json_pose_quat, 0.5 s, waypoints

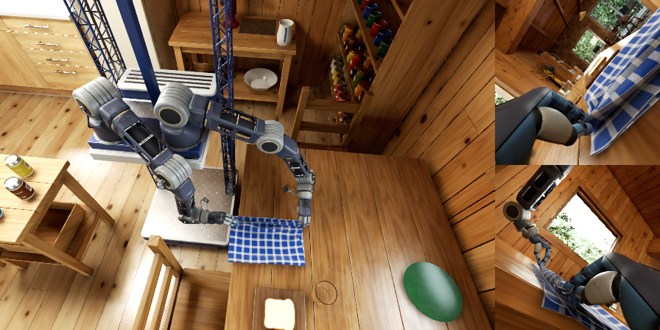R 387 356 24, -4 85 -53, 24 52 82, 0, tips 7 39 103, 18 39 104, 2 49 108, -11 40 102. L 378 657 30, 53 2 -85, -85 -3 -53, 0, tips 13 -32 104, 18 -45 106, 2 -42 106, -11 -40 103. Camera 866 434 1116, -59 -3 -81, -9 100 2
{"right": {"position": [0.387, 0.356, 0.024], "rotation": [0.075, -0.097, -0.869, -0.480], "gripper": 0.000, "thumb": [0.007, 0.039, 0.103], "index": [0.018, 0.039, 0.104], "middle": [0.002, 0.049, 0.108], "ring": [-0.011, 0.040, 0.102]}, "left": {"position": [0.378, 0.657, 0.030], "rotation": [0.197, -0.692, 0.668, -0.190], "gripper": 0.000, "thumb": [0.013, -0.032, 0.104], "index": [0.018, -0.045, 0.106], "middle": [0.002, -0.042, 0.106], "ring": [-0.011, -0.040, 0.103]}}

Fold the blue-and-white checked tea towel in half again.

{"right": {"gripper": 0.030, "thumb": [0.013, 0.019, 0.104], "index": [0.018, 0.060, 0.105], "middle": [0.004, 0.060, 0.105], "ring": [-0.011, 0.059, 0.102]}, "left": {"rotation": [0.197, -0.692, 0.668, -0.189], "gripper": 0.032, "thumb": [0.013, -0.018, 0.104], "index": [0.017, -0.061, 0.105], "middle": [0.003, -0.062, 0.105], "ring": [-0.010, -0.061, 0.102]}}
